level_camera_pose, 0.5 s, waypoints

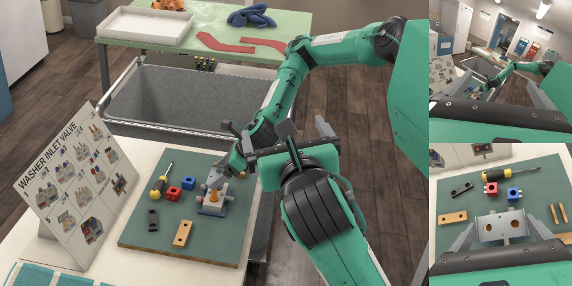R 41 904 1139, -58 80 13, 22 0 98, 100. L 126 433 662, -8 7 99, 97 -21 10, 110. Base. Camera 1028, 2 57 82, 100 -4 0
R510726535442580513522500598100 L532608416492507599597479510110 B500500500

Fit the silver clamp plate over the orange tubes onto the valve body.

R510730535440579513521501598093 L532608416492507599597479509110
